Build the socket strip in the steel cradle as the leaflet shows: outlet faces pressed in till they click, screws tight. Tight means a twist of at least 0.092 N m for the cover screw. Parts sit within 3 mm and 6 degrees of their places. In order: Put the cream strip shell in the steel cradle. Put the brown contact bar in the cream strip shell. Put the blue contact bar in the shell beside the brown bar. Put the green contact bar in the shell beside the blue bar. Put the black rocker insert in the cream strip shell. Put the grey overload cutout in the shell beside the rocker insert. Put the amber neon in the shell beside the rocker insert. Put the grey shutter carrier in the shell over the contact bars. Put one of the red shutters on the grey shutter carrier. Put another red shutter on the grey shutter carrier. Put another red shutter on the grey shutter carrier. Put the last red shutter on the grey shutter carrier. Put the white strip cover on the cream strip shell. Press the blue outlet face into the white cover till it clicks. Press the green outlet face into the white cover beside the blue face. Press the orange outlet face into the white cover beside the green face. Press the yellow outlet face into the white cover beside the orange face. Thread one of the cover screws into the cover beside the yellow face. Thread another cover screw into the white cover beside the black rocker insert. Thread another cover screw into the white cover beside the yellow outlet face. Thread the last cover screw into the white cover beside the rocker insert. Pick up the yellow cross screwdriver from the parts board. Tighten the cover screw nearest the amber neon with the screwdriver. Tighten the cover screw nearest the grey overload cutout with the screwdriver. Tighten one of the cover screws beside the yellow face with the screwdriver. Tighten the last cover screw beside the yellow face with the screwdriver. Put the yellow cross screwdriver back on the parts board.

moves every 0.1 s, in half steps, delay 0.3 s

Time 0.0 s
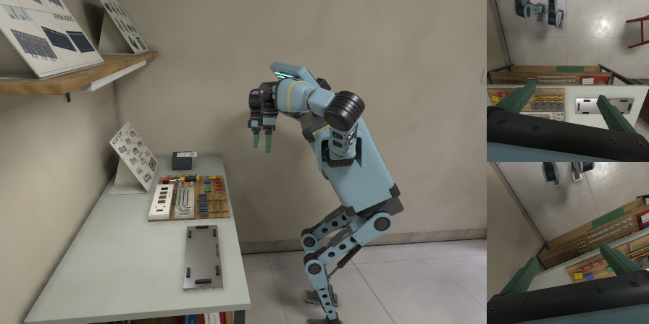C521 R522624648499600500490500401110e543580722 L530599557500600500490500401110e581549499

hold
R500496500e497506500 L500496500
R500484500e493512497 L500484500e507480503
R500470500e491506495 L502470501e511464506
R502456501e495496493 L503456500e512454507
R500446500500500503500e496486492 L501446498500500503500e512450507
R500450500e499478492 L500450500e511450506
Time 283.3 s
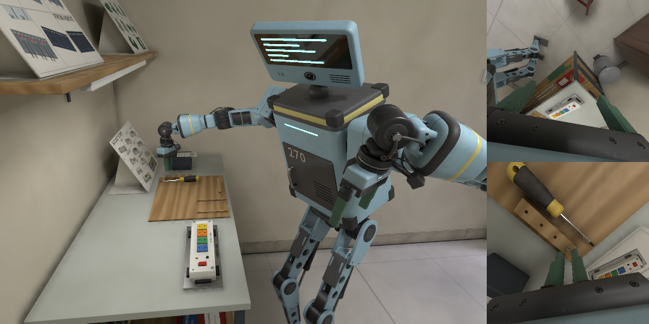C521 R407662649499600499458498409014e483590644 L563589411483597519426500433110e644563405

R500520500
R500538500
R500542500
R498534499
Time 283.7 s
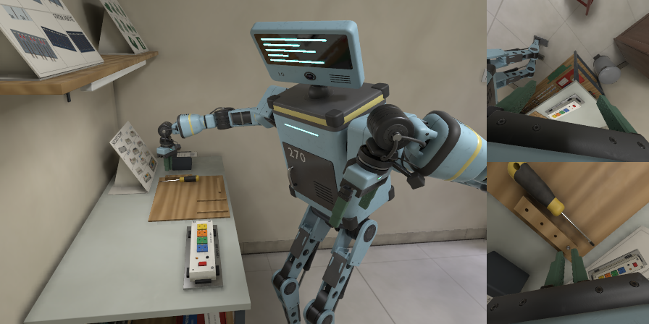C521 R407663649499600499458498409014e482591643 L563589411483597519426500433110e644563405

R498518499
R500504500
hold
R500500500500500500486
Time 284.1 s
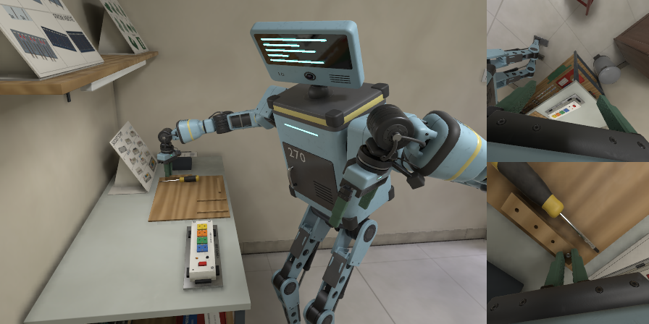C521 R407671649499600499458499409014e481594640 L563589411483597519426500433110e644563405

hold
hold
hold
hold
hold
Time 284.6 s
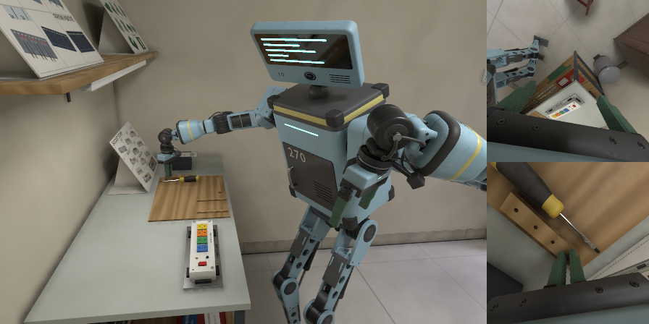C521 R407671649499600499458499409008e481594640 L563589411483597519426500433110e644563405

R500492500
R500484500
R500480500
R500478500
R500468500
R501454496
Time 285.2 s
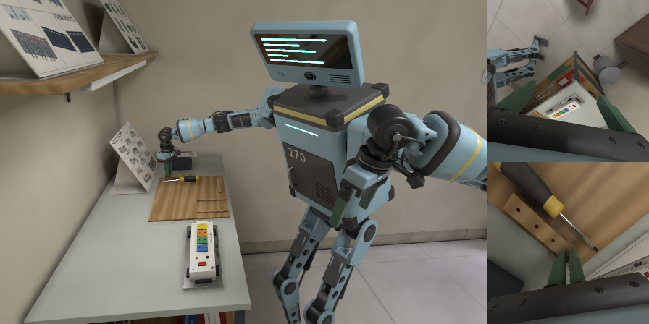C521 R407668649499600499458499409008e482593642 L563589411483597519426500433110e644563405

R508440478501496498500
R514438454501490498500
R522460428500484500500
R528488407498478499500
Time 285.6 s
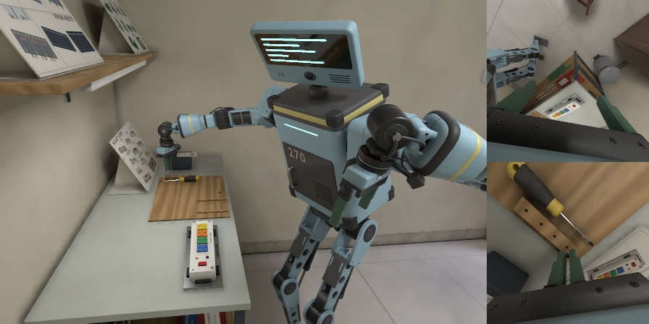C521 R407658647499600499459499409008e484587645 L563589411483597519426500433110e644563405

R532502400498476499500
R530502399498476499500
R530502399500476500500
R530502399500476500500
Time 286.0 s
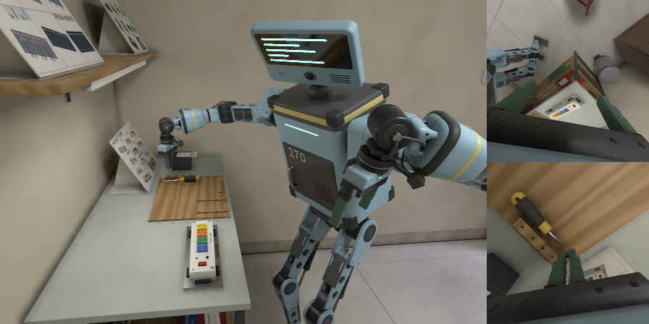C521 R413653628499600499474499404008e487583649 L563589411483597519426500433110e644563405

R530502399500476500500
R530500399500476500500
R530500399498476499500
R530502399498476499500
